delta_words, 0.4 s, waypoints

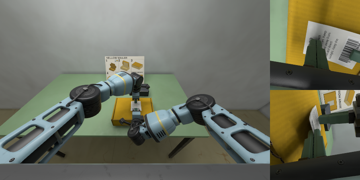R 8 529 377, 0 34 94, 0 -94 34, 0. L 6 532 460, 0 100 0, -1 0 -100, 0. Base. Head 0 42. Camera 1439, 0 67 74, 100 0 0

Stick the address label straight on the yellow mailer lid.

R right 0 L down 15 away 1 tipaway 0 open 5 B500500500
